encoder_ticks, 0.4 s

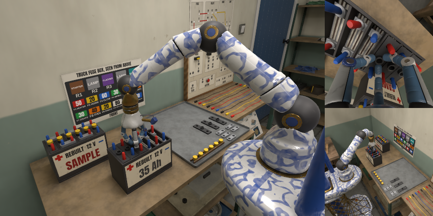R joints -11 48 34 85 -30 56 -42, 510 285 169, 0 0 -100, -9 100 0, 21, tips 0 -18 145, 18 9 145, -16 7 145. Torso joints 593. Base. Camera -104 615 666, 71 -55 -45, -63 -77 -4
1928,2597,2435,3015,1705,2690,1568,21,0,-18,145,18,9,145,-16,7,145,593,0,0,2048

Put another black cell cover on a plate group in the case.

1928,2597,2435,3014,1705,2691,1567,42,0,-26,147,27,16,147,-26,16,147,592,0,0,2048
